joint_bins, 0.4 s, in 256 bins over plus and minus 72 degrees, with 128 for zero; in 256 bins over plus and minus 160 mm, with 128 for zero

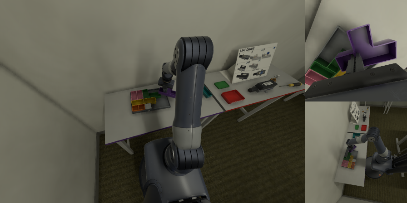R joints 3 43 85 -1 51 26, 534 -27 83, 0 -1 -100, -48 -88 1, 2. Torso joints 547. Base. Camera 13 144 712, 57 -8 -82, -13 -99 0

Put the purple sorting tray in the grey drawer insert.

114 118 152 128 114 97 0 128 128 128 128
